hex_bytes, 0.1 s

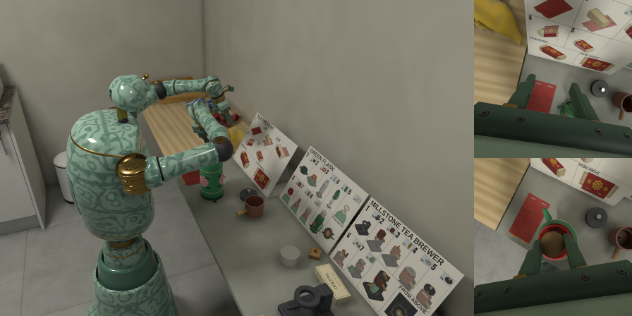R -114 849 1562, 18 91 38, 90 0 -43, 36. L -39 835 1773, 33 93 16, 43 0 -90, 58. Base. Camera 1908, 1 51 86, 100 -1 0

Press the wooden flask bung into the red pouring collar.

7E37FD83F800800800C2E800800800800800800792800800800
